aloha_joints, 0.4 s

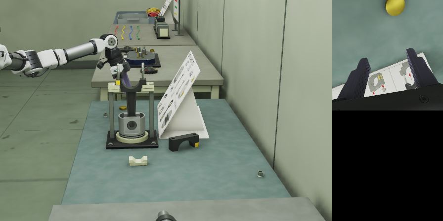R joints -83 69 65 62 113 82 -140, 685 545 111, 34 4 -94, 19 98 11, 55. Torso joints 661. Base. Camera 721 -1473 641, 6 95 -30, 100 -7 0
[-1.453, 1.213, 1.126, 1.086, 1.978, 1.439, -2.435, 0.50, 0.661, 0.000, 0.000, 0.000]

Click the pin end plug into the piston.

[-1.445, 1.188, 1.092, 0.889, 1.964, 1.384, -2.488, 0.50, 0.661, 0.000, 0.000, 0.000]
